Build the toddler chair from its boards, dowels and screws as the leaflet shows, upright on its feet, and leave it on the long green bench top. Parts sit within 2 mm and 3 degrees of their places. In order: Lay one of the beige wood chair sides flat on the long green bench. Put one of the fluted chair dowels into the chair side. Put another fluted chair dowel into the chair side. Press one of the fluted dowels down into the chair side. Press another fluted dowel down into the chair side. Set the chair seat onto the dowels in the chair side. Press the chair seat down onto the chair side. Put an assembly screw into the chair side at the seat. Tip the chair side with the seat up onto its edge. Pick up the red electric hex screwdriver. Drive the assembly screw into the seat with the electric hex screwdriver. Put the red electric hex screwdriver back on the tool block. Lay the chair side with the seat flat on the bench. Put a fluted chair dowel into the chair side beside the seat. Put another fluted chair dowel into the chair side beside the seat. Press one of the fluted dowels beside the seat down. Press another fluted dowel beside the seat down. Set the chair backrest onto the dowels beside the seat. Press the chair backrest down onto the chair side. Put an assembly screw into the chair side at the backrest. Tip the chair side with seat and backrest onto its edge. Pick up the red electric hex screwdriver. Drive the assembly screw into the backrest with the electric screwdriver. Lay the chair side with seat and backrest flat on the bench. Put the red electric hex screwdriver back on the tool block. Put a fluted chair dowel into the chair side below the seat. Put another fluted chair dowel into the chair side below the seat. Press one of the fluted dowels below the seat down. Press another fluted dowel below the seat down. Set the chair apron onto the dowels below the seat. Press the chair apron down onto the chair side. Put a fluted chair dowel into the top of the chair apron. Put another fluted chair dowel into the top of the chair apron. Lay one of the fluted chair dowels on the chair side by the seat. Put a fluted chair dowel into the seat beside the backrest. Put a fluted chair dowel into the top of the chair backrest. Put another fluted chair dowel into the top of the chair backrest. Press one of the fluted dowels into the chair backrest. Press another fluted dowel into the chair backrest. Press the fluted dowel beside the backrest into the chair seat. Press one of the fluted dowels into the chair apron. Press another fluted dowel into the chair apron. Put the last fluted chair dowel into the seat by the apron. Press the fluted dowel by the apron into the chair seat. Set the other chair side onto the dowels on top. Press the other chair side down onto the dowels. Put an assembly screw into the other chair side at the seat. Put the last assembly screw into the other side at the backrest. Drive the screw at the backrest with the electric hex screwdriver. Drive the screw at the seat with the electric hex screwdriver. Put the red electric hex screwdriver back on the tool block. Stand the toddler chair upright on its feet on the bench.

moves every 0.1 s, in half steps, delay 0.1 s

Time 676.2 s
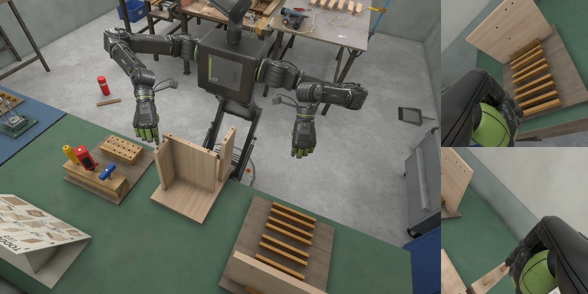C551 R453665386513594469508467406000t521544580i518545624m506544574r490540567l478539560e402631488 L577675385510599499517499599000t521456581i518453624m506457574r491460566l478461560e641652442

R501480507
Ri500501500
R499498502i499503501
hold
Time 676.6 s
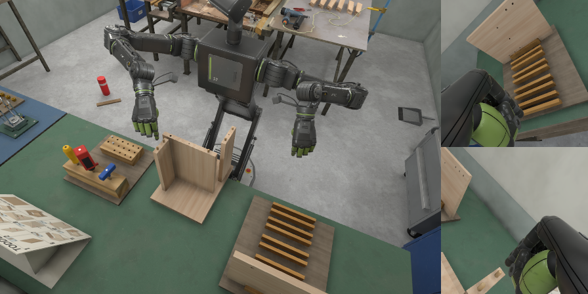C551 R453661387513594469508467406000t521543580i518545623m506544574r490540567l478539560e403629488 L577675386510599499517499599000t521456581i518453624m506457574r491460566l478461560e641652442

Ri500502501
R478504513497504501500
R441514530496510500500i500502501
R432538546493516501500
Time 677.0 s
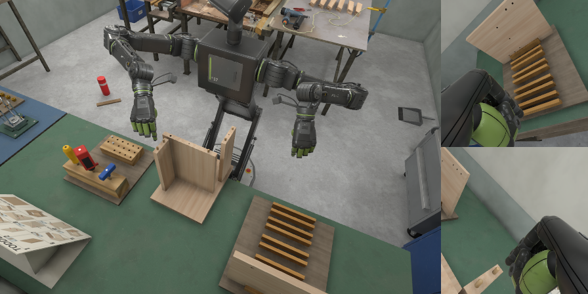C551 R450662388512594467507467406000t521544581i518547624m506544574r490540567l478539560e402630490 L577675385510599499517499599000t521456581i518453624m506457574r491460566l478461560e641652442

R457566558491520501500e469538556
R488586562489524500500e475550542
R508590559487526501500e482560523
R518590557487526501500e487562512
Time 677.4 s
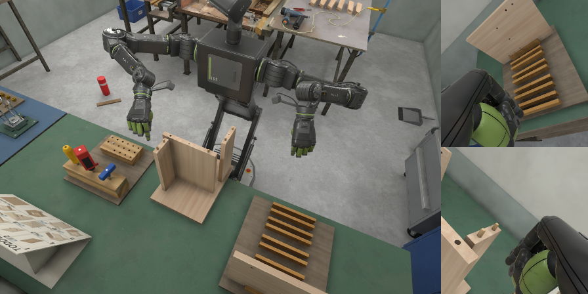C551 R442674398506592461494461408000t521544581i518547624m506544574r490540567l478539560e395638501 L577675386510599499517499599000t521456581i518453624m506457574r491460566l478461560e641652442

R521590556487526501500e494570498
R518590557487526501500e500572489 Le500500500
R518588557487526501500e504574484
R518588557487526501500e512578477
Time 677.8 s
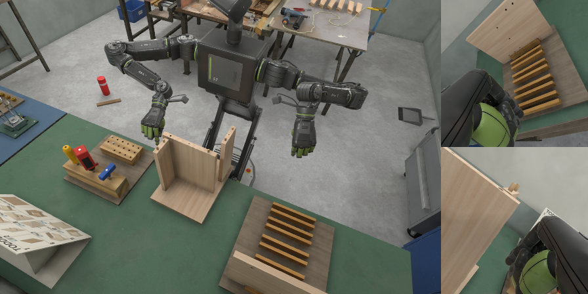C551 R445697411495587451475451417000t521544581i518547624m506544574r490540567l478539560e394653502 L577675386510599499517499599000t521456581i518453624m506457574r491460566l478461560e641652442

R521592556487526501500e521586470
R528590548487528501500e535596456
R544586535487528501500e554606440
R564574513487524501500e574602422
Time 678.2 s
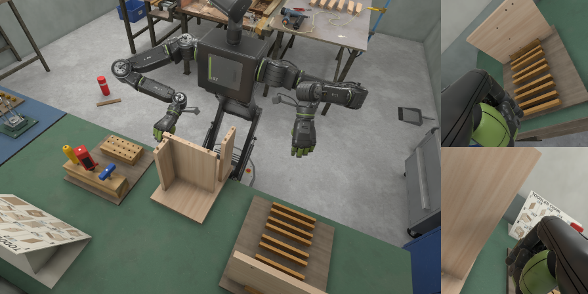C551 R450716422483581444459443429000t521544581i518547624m506544574r490540567l478539560e398672496 L577675386510599499517499599000t521456581i518453624m506457574r491460566l478461560e641652442

R581550485491518501500e588586415
R588530464495514502500e596568418
R586520453496510500500e594550428
R560522457e569530452
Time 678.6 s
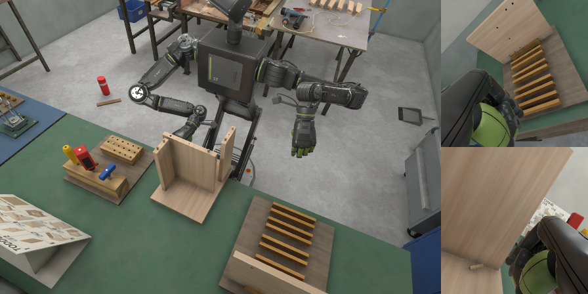C551 R468727417475578442451438438000t521544581i518547624m506544574r490540567l478539560e416691479 L577675385510599499517499599000t521456581i518453624m506457574r491460566l478461560e641652442

R521532470500502500500
R493532484
R491516496
hold
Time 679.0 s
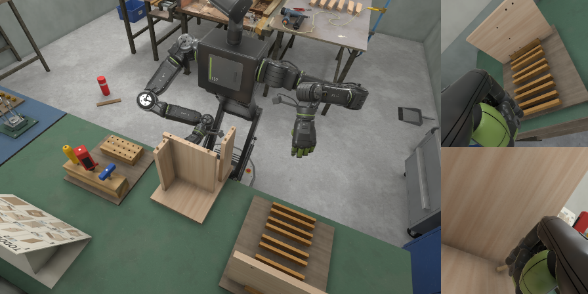C551 R472733411474577442450438439000t521544581i518547624m506544574r490540567l478539560e425696473 L577675386510599499517499599000t521456581i518453624m506457574r491460566l478461560e641652442

hold
hold
hold
hold
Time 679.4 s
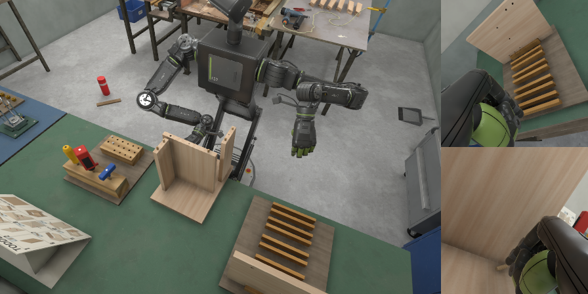C551 R472733411474577442450438439000t521544581i518547624m506544574r490540567l478539560e425696473 L577675386510599499517499599000t521456581i518453624m506457574r491460566l478461560e641652442

R500498500
hold
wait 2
R495506496
R489514489
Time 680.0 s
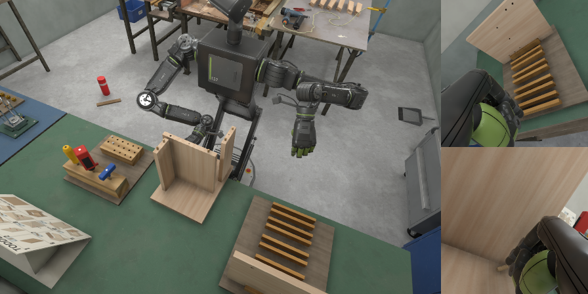C551 R472733411474577442450438439000t521544581i518547624m506544574r490540567l478539560e425696473 L577675386510599499517499599000t521456581i518453624m506457574r491460566l478461560e641652442

R486518486
R488516487
R494508493
hold
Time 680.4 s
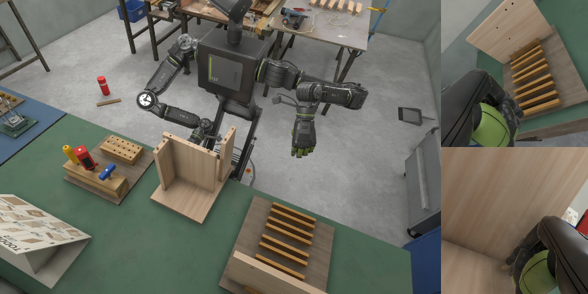C551 R470737408474577442450438439000t521544581i518547624m506544574r490540567l478539560e425696474 L577675386510599499517499599000t521456581i518453624m506457574r491460566l478461560e641652442

R499498502
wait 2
R499500502
R499504502
R499506502
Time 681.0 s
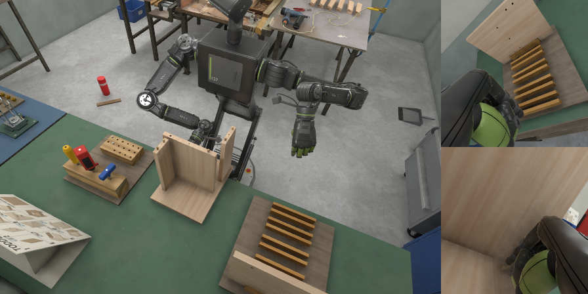C551 R470737407475577442450438439000t521544581i518547624m506544574r490540567l478539560e425697474 L577675386510599499517499599000t521456581i518453624m506457574r491460566l478461560e641652442

R501504503
R509502504
R515500506
R519500507e515502489
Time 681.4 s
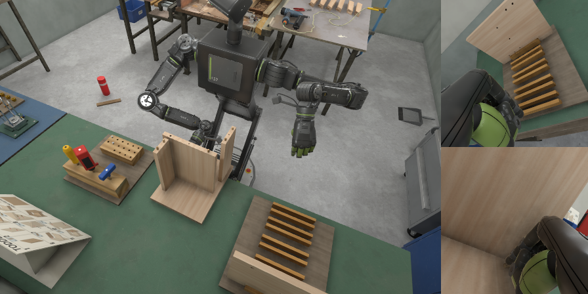C551 R471738407475577442450438439000t521544581i518548625m506544574r490540567l478539560e426697474 L577675386510599499517499599000t521456581i518453624m506457574r491460566l478461560e641652442

R519500507i499500500
R519498506
R521496506i500501500
R519496506
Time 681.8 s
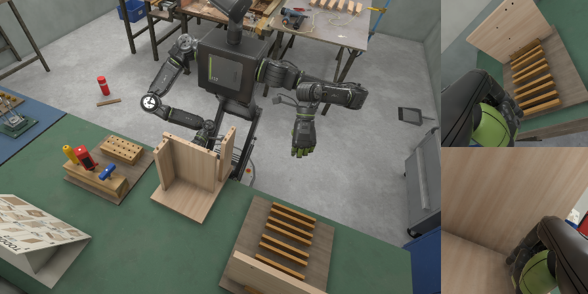C551 R475739408474577442450438439000t521544581i517548624m506544574r490540567l478539560e429698472 L577675386510599499517499599000t521456581i518453624m506457574r491460566l478461560e641652442

R519498506
R519498507i500502501
R517498507i500502501e517514500
R511498504e512512503
